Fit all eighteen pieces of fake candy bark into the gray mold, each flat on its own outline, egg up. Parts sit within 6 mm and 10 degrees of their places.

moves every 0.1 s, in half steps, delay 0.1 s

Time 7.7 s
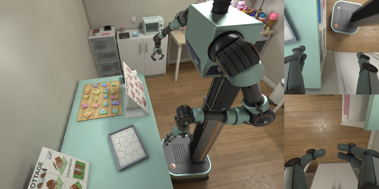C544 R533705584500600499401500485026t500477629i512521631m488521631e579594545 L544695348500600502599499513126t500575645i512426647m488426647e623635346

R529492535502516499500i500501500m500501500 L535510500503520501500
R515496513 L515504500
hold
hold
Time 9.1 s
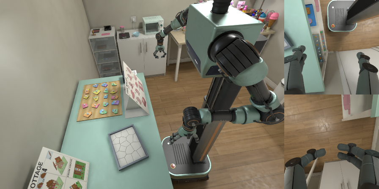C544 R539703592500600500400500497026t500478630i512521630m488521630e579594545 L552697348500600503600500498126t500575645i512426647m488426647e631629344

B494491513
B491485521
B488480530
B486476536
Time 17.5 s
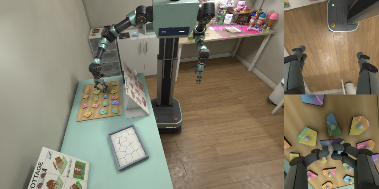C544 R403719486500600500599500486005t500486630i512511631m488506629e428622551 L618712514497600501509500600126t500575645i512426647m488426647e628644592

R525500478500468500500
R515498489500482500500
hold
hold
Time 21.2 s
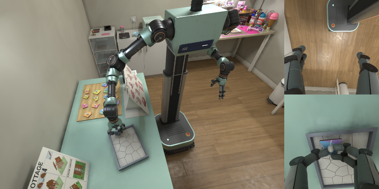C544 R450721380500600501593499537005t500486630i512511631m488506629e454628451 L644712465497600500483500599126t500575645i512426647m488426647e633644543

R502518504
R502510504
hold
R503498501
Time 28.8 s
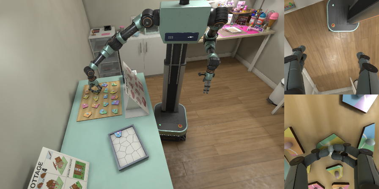C544 R385730495500600500600500500005t500487630i512511631m488506629e443629529 L626712482497600501518500598126t500575645i512426647m488426647e643644559

hold
R501484502
R501470497
R494452481500510500500
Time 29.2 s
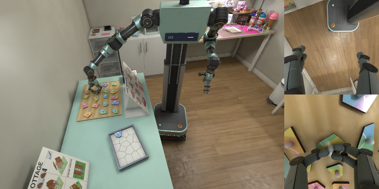C544 R385729495500600500600500500005t500487630i512511631m488506629e443628529 L626713482497600501518500598126t500575645i512426647m488426647e643644559

R487440462500520500500
R483448453500526500500
R484468455500524500500
R494488472500516500500
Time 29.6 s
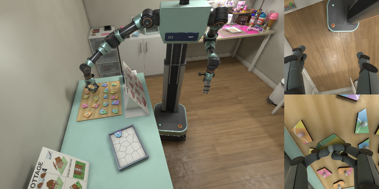C544 R382719489500600500599500488005t500487630i512511631m488506629e440623529 L626712483497600501518500598126t500575645i512426647m488426647e643644559

R500494489
hold
hold
hold
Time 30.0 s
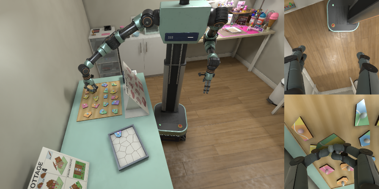C544 R381718485500600500598500481005t500487630i512511631m488506629e440624525 L626712482497600501518500598126t500575645i512426647m488426647e643644559

B501501501
B506505508
R502498499 B516513521
B528523537
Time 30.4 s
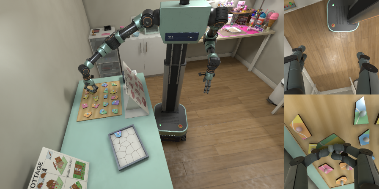C544 R382718482500600500598500483005t500487630i512511631m488506629e441624524 L627712482497600500517500599126t500575645i512426647m488426647e643644559

B538533550
B545539558
R509494491503500501500 B547541561
B547542563
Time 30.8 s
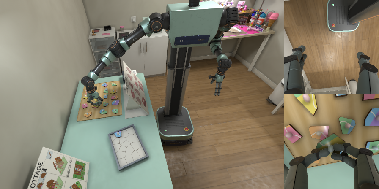C544 R404718437500600500600500497004t500487630i512511631m488506629e453624492 L647713473497600500502500600126t500575645i512426647m488426647e651644553

B542538558
B536532549
B526523536
B515513521
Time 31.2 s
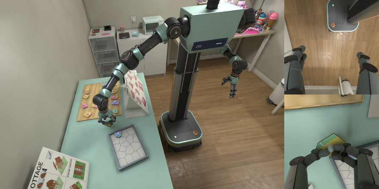C544 R435718394500600501599500513004t500487630i512511631m488506629e476624454 L669713467496600500487499599126t500575645i512426647m488426647e660644547

hold
hold
hold
hold
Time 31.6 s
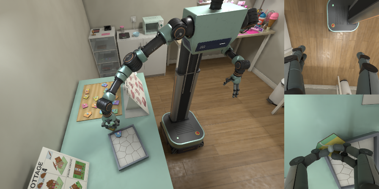C544 R439718389500600500599500515004t500487630i512511631m488506629e482624446 L671712468497600500484500599126t500575645i512426647m488426647e662644546

hold
hold
hold
hold
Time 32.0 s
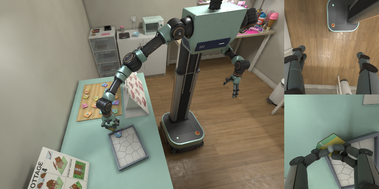C544 R439718389500600500599500515004t500487630i512511631m488506629e482624446 L672713467497600500484500599126t500575645i512426647m488426647e662644546

hold
R513496494500506500500
R529492482500512500500
R552490468500520500500
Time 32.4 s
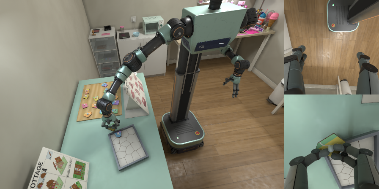C544 R439718388500600500599500514004t500487630i512511631m488506629e482624446 L671712468497600500484500599126t500575645i512426647m488426647e662644546

R570492456500528500500
R589496440500536500500
R597502433500540500500
R598506430500542500500
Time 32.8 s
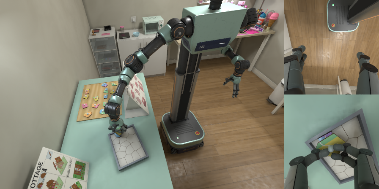C544 R455717378500600501600500492004t500487630i512511631m488506629e484627445 L671713468497600500484500599126t500575645i512426647m488426647e662644546

R600508429498542501500
R590508438498536501500
R579510447500532500500
R555508462500524500500
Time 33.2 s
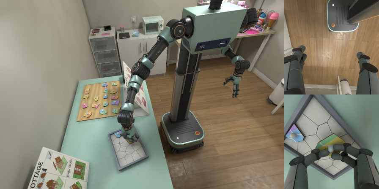C544 R474719364500600500594500465004t500487630i512511631m488506629e494636438 L671713467497600500484500599126t500575645i512426647m488426647e662644546

R538504477499516498500
R517500490
hold
R501498502498500501500
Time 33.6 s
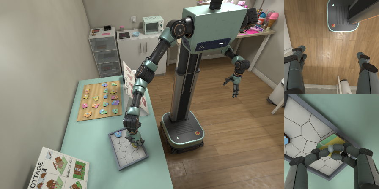C544 R481720359500600500590500456004t500487630i512511631m488506629e500639432 L671713467497600500484500599126t500575645i512426647m488426647e662644546

hold
hold
R501510502
R501522502
